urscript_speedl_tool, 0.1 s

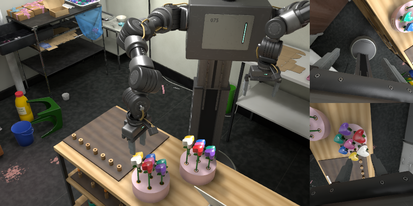R -59 781 775, -1 100 0, -57 0 -82, 49. L 442 722 1035, 0 100 0, -100 0 7, 110. Camera 1043, 0 60 80, 100 0 0

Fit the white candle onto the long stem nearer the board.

speedl(in_tool([-0.005, -0.109, -0.135, 0.00, 0.00, 0.00]), a=5) # right
rq_move(142) # right
speedl(in_tool([0.000, 0.000, 0.000, 0.00, 0.00, 0.00]), a=5) # left
rq_move(0) # left
